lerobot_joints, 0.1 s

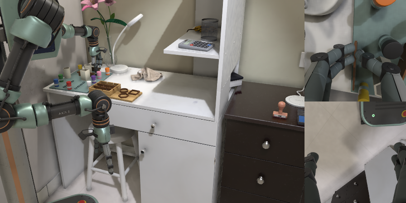R joints -40 9 128 7 -88 -85, 204 -259 763, 0 0 -100, 0 100 0, 126, tips 0 -75 146, 12 74 147, -12 74 147. L joints 23 48 41 42 -72 12, 441 684 792, 8 8 -99, -69 -72 -12, 0, tips 0 8 145, 12 -8 146, -12 -8 146. Torso joints 749. Base. Camera -27 -1233 1462, 36 83 -43, 91 -41 -2
{"right_j1.pos": -39.9, "right_j2.pos": 8.7, "right_j3.pos": 128.4, "right_j4.pos": 6.7, "right_j5.pos": -88.2, "right_j6.pos": -84.6, "right_grip.pos": 100, "right_thumb_x.pos": 0.0, "right_thumb_y.pos": -74.9, "right_thumb_z.pos": 145.6, "right_index_x.pos": 11.5, "right_index_y.pos": 73.6, "right_index_z.pos": 146.7, "right_middle_x.pos": -11.5, "right_middle_y.pos": 73.6, "right_middle_z.pos": 146.7, "left_j1.pos": 23.1, "left_j2.pos": 47.6, "left_j3.pos": 41.5, "left_j4.pos": 42.4, "left_j5.pos": -71.6, "left_j6.pos": 12.1, "left_grip.pos": 0, "left_thumb_x.pos": 0.0, "left_thumb_y.pos": 7.7, "left_thumb_z.pos": 144.8, "left_index_x.pos": 11.5, "left_index_y.pos": -7.7, "left_index_z.pos": 146.1, "left_middle_x.pos": -11.5, "left_middle_y.pos": -7.5, "left_middle_z.pos": 146.3, "t1.pos": 749.4, "forward.pos": 0.0, "left.pos": 0.0, "turn_left.pos": 0.0}

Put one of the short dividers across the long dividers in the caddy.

{"right_j1.pos": -39.9, "right_j2.pos": 8.7, "right_j3.pos": 128.4, "right_j4.pos": 6.7, "right_j5.pos": -88.2, "right_j6.pos": -84.6, "right_grip.pos": 100, "right_thumb_x.pos": 0.0, "right_thumb_y.pos": -74.9, "right_thumb_z.pos": 145.6, "right_index_x.pos": 11.5, "right_index_y.pos": 73.6, "right_index_z.pos": 146.8, "right_middle_x.pos": -11.5, "right_middle_y.pos": 73.6, "right_middle_z.pos": 146.8, "left_j1.pos": 23.1, "left_j2.pos": 47.5, "left_j3.pos": 41.4, "left_j4.pos": 42.3, "left_j5.pos": -71.6, "left_j6.pos": 12.2, "left_grip.pos": 0, "left_thumb_x.pos": 0.0, "left_thumb_y.pos": -18.4, "left_thumb_z.pos": 127.7, "left_index_x.pos": 11.5, "left_index_y.pos": 12.6, "left_index_z.pos": 134.8, "left_middle_x.pos": -11.5, "left_middle_y.pos": 14.5, "left_middle_z.pos": 134.1, "t1.pos": 749.4, "forward.pos": 0.0, "left.pos": 0.1, "turn_left.pos": 0.0}
